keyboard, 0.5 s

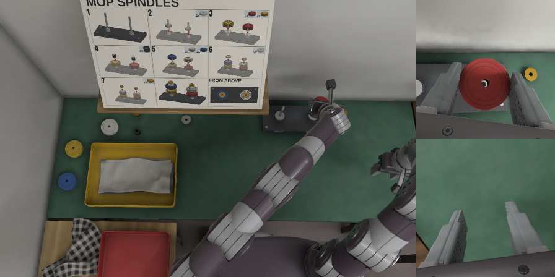R 544 1156 281, 0 100 -1, -98 0 19, 49. L 369 1145 512, 11 80 59, 98 0 -19, 58. Base. Camera 1287, 0 95 32, 100 1 0

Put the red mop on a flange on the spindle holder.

L> f6 s1 x10
